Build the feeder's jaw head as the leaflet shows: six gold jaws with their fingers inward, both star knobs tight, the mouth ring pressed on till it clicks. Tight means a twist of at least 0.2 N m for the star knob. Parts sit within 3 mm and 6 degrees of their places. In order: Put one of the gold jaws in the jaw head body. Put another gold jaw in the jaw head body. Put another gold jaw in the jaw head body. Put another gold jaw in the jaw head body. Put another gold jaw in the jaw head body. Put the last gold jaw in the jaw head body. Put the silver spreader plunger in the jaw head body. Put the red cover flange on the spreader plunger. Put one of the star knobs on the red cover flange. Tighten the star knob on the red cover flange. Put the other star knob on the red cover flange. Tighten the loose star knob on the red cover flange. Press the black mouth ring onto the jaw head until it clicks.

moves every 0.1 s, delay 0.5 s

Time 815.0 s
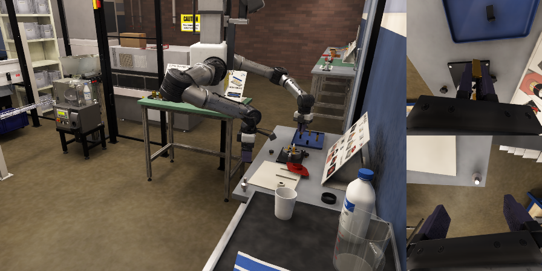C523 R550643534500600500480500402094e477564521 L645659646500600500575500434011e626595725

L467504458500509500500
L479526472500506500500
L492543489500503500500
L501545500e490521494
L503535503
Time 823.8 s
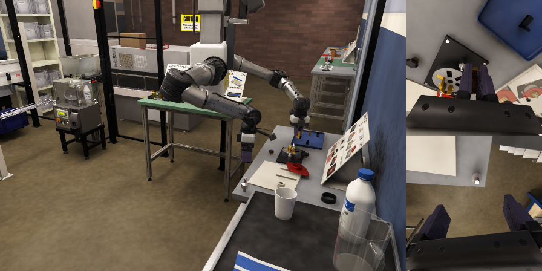C523 R550643534500600500480500402094e477564521 L638663640500600500600500501011e625599719

hold
hold
L500500500
hold
hold
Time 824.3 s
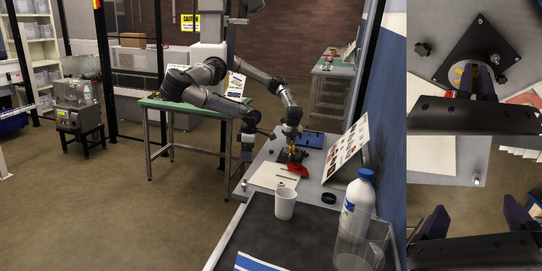C523 R550643534500600500480500402094e477564521 L626672628500600500600500508011e621607707

L500501500
L500503500
L500505500
L500505500
L500505500
L500505500
L500505500
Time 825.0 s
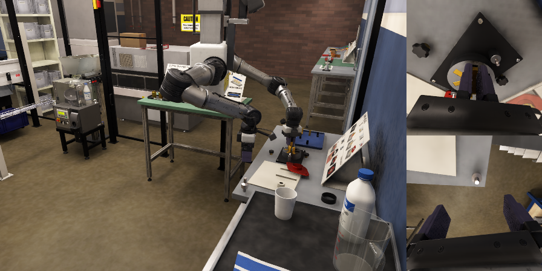C523 R550643534500600500480500402094e477564521 L626673628500600500600500508011e620607707

L500505500
hold
hold
L500501500500500500519
hold
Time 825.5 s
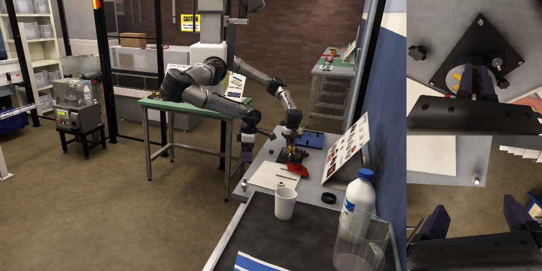C523 R550643534500600500480500402094e477564521 L626675628500600500600500508011e620608707

hold
hold
L500500500
hold
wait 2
L500488504
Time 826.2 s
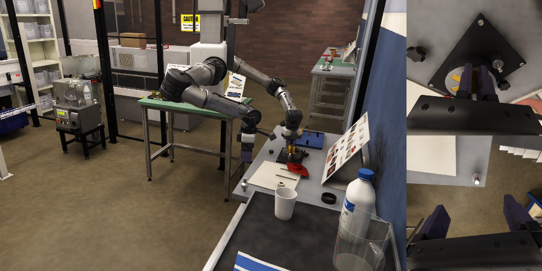C523 R550643534500600500480500402094e477564521 L626676628500600500600500508016e619609706

L502476510500501500500
L511472525500504500500e512480527
L520477540500507500500e512480539
L527488550500509500500e509483546
L529499552500510501500
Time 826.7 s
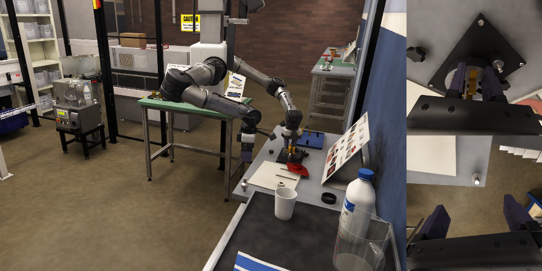C523 R550643534500600500480500402094e477564521 L626676628500600500600500508030e619609706

L531504552500511501500
L531504552500512500500
L531504553500511500500
L531504553500511500500
L531504553500511500500
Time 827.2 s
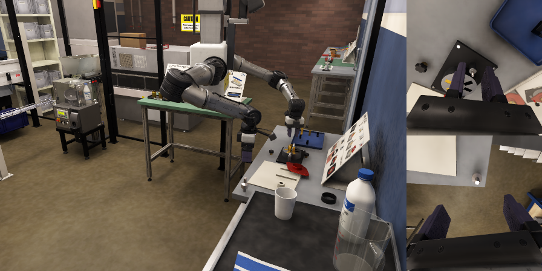C523 R550643534500600500480500402094e477564521 L635666646500600500600500497030e624601722

L531504553500511500500e494491531
L530505552500511500500e494491526
L529506549500510499500
L522510538501508499500
L514514525501505500500
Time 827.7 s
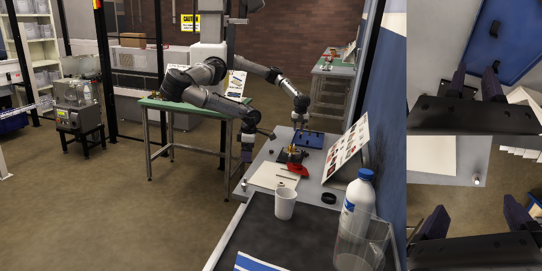C523 R550643534500600500480500402094e477564521 L652668673500600499597500476030e623597744

L506510511500503500500
L502504503
hold
hold
hold
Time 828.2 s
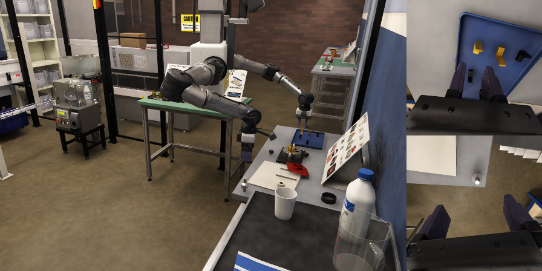C523 R550643534500600500480500402094e477564521 L666671697500600500592500460030e620595757

hold
hold
L500500499
hold
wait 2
L500506500
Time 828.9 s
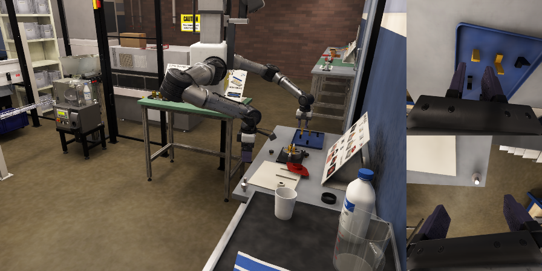C523 R550643534500600500480500402094e477564521 L667673699500600500591500458030e619596758

L500511500
L500515500
L500515500
L500516501500499500500
L500513500
L500508500
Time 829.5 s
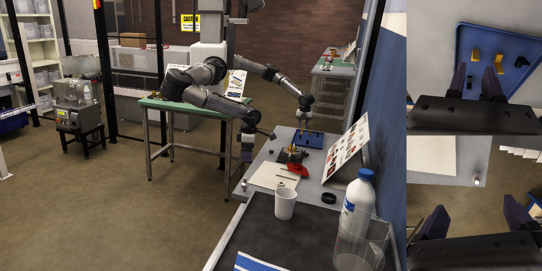C523 R550643534500600500480500402094e477564521 L667674699500600500591500459030e619596757

hold
hold
hold
hold
L500500500500500500470
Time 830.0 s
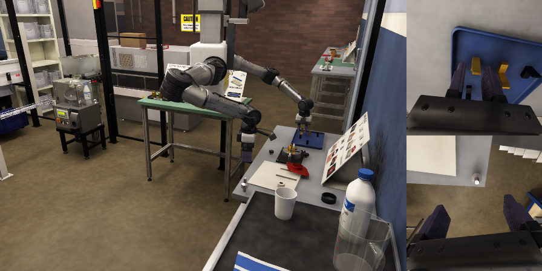C523 R550643534500600500480500402094e477564521 L667682699500600499591500459030e618600755

hold
hold
hold
hold
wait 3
L500487500
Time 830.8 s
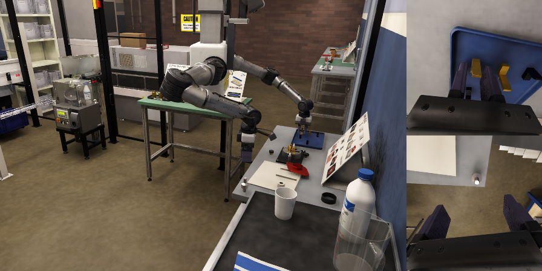C523 R550643534500600500480500402094e477564521 L667683699500600500591500459021e618601754

L499472497500498500500
L496462485500492500500e506481503
L490461469500485500500e509482494
L485473453500477501500e510493480
L482488444500472501500e510502468
L480497440500469500500e510507460
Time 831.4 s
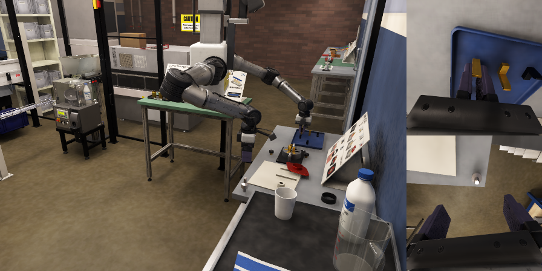C523 R550643534500600500480500402094e477564521 L667681699500600499591500459011e618600755

L480499440500469500500
L480499440500469500500
L481498440500469500500
L481498439499469500500
L481499440499469500500e498508450
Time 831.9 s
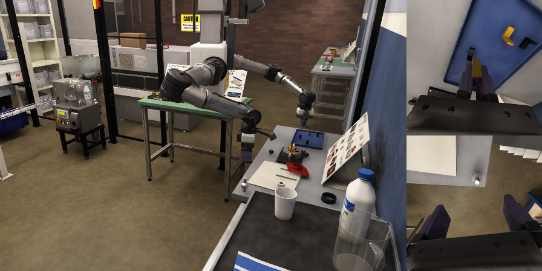C523 R550643534500600500480500402094e477564521 L661666681500600499600500490011e623595749

L481498440500469500500e496504446
L481498441500469500500
L480501442500470500500
L479507447500472499500
L480515463499479499500
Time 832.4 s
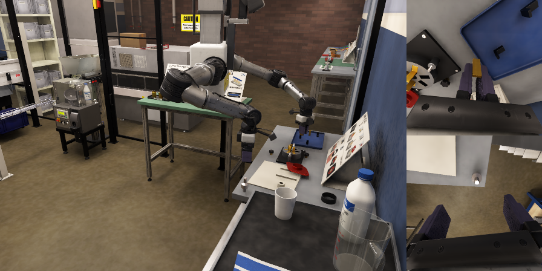C523 R550643534500600500480500402094e477564521 L651665649500600500589500545011e625600725

L485520482499489500500
L493517497500496500500
L497508501
hold
hold
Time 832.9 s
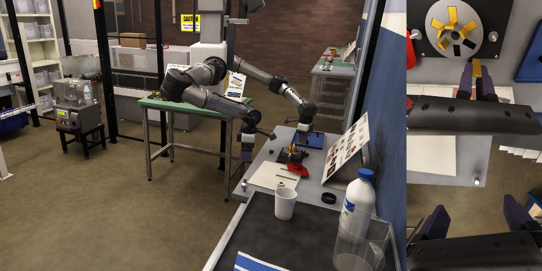C523 R550643534500600500480500402094e477564521 L640666619500600500552500585011e619604696

L501500500
hold
hold
L500500500
L500502500
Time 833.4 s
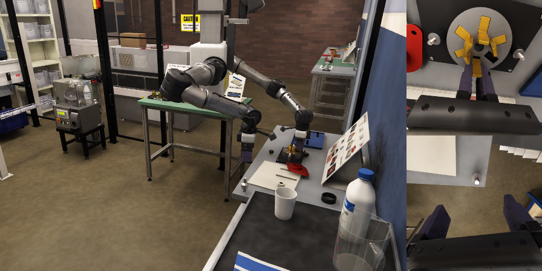C523 R550643534500600500480500402094e477564521 L636672614501600500543500590011e616608692

L500504500500499500500
L499504500
L500504500
L500505500
L500505501
L500506501
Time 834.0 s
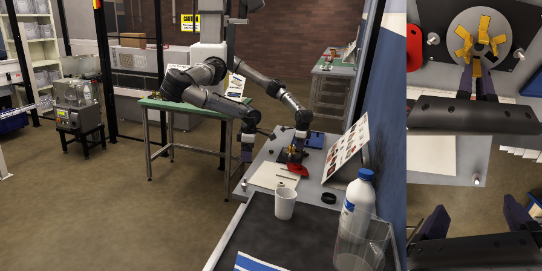C523 R550643534500600500480500402094e477564521 L636672614501600500543500590011e615608692

L500508500
L500500500
hold
hold
hold
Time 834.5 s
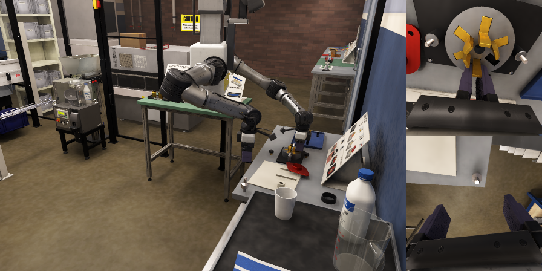C523 R550643534500600500480500402094e477564521 L636674614500600500543500591011e615609691

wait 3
L500501500
L499503500500501500500
L499504501
L500505501
L500504500
L500503499
hold
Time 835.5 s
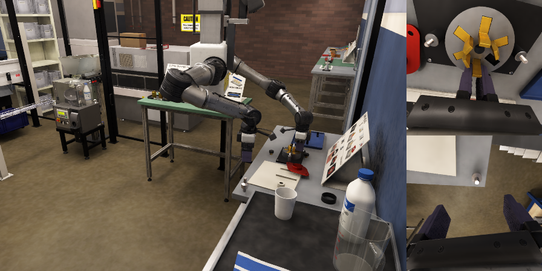C523 R550643534500600500480500402094e477564521 L636674614501600500542500591011e615609691

L500501500
hold
hold
L500500500500500500519
hold
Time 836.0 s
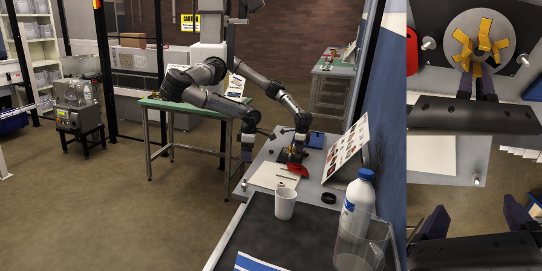C523 R550643534500600500480500402094e477564521 L636676614501600500543500590011e614610691

hold
hold
hold
hold
hold
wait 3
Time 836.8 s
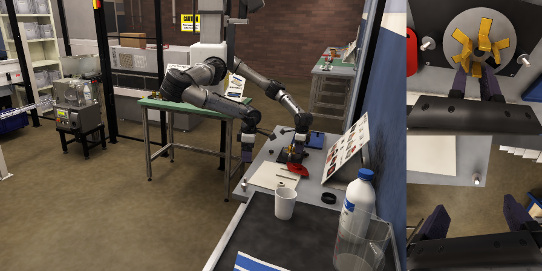C523 R550643534500600500480500402094e477564521 L636676614501600500543500590029e614610691

L500500501
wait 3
L501488500
L503474500
L508460503500503500500
L512455510500507500500
L518467527500514500500e518478528
L524485543500522500500
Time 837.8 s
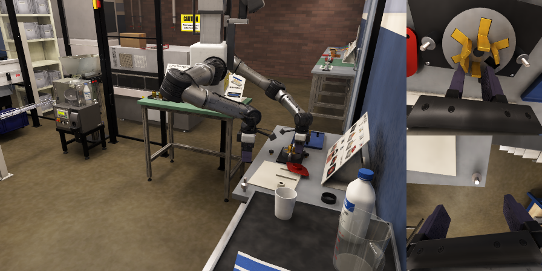C523 R550643534500600500480500402094e477564521 L636676615501600500543500590030e614610691

L527500552501526501500
L526507553501526501500
L526510553500527500500
L526510553500527500500
L526510554501527500500
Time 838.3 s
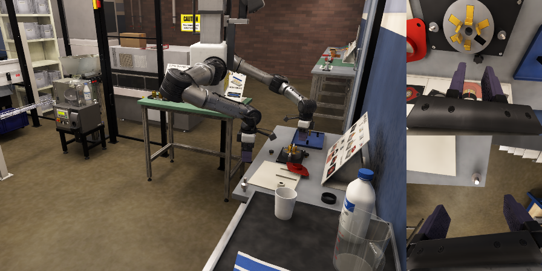C523 R550643534500600500480500402094e477564521 L641658619501600499553500585030e621601699

L526510553500527500500e501494536
L526510553500527500500
L527509553500527500500
L526509553501527500500
L526509552501527500500
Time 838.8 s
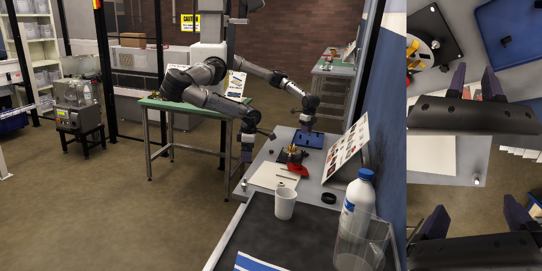C523 R550643534500600500480500402094e477564521 L655661647500600500586500551030e625599722

L526510552500526500500
L524511549500525500500e496498518
L518514538500519500500
L512515524500513500500
L505512510
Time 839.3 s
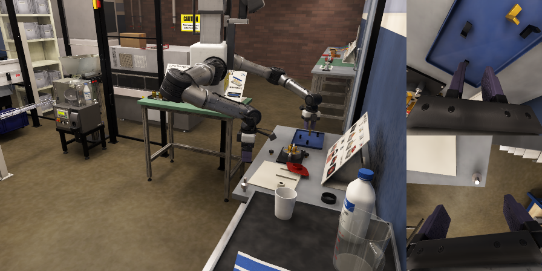C523 R550643534500600500480500402094e477564521 L669666675500600500600500504030e624597740

hold
hold
hold
L500505500
L500511500
